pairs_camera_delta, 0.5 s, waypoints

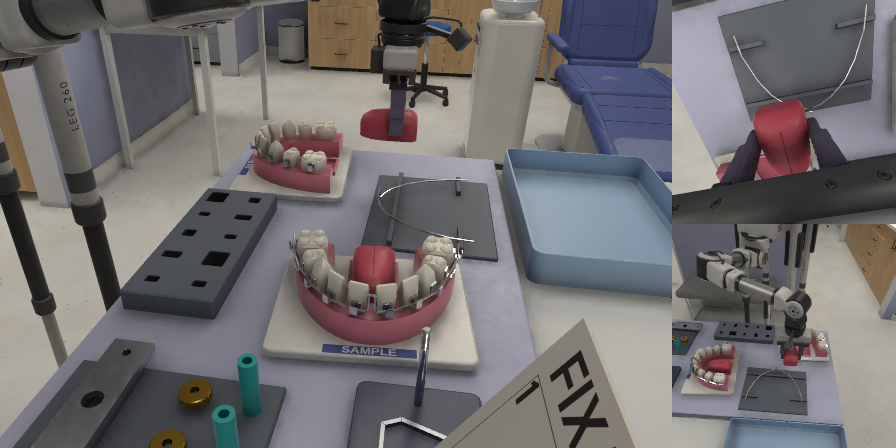R 97 -161 853, -1 87 49, -15 48 -86, 53. Base. Camera 414, 1 -87 -49

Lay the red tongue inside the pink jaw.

position x=-130 y=-24 z=+89 rotation rx=+0.1 ry=-2.0 rz=-0.8 grip=-6
